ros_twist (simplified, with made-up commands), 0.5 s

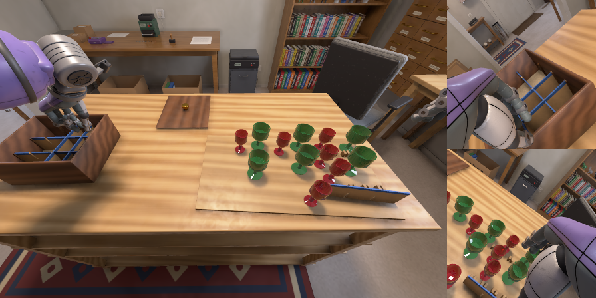R 345 -340 291, 0 0 -100, 100 0 0, 96, tips 15 -12 123, 21 106 124, 4 106 125, -13 107 122. L 539 410 150, 0 8 -100, -17 -98 -7, 12, tips 15 -33 125, 24 -60 126, 6 -61 126, -10 -40 66. Base. Head 0 48. Camera 175 0 458, 67 0 -74, 0 -100 0

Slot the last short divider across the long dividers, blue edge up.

right_twist: {linear: {x: 0.000, y: 0.000, z: 0.000}, angular: {x: 0.00, y: 0.00, z: 0.00}}
right_gripper: {position: 0.096}
right_thumb: {thumb_x: 0.000, thumb_y: 0.000, thumb_z: 0.000}
right_index: {index_x: 0.000, index_y: 0.000, index_z: 0.000}
right_middle: {middle_x: 0.000, middle_y: 0.000, middle_z: 0.000}
right_ring: {ring_x: 0.000, ring_y: 0.000, ring_z: 0.000}
left_twist: {linear: {x: -0.060, y: -0.276, z: -0.003}, angular: {x: 0.01, y: -0.01, z: -0.70}}
left_gripper: {position: 0.012}
left_thumb: {thumb_x: 0.000, thumb_y: 0.000, thumb_z: 0.000}
left_index: {index_x: 0.000, index_y: 0.000, index_z: 0.000}
left_middle: {middle_x: 0.000, middle_y: 0.000, middle_z: 0.000}
left_ring: {ring_x: 0.000, ring_y: 0.000, ring_z: 0.000}
cmd_vel: {linear: {x: 0.000, y: 0.000}, angular: {z: 0.000}}
head: {pan: 0.00, tilt: 0.00}
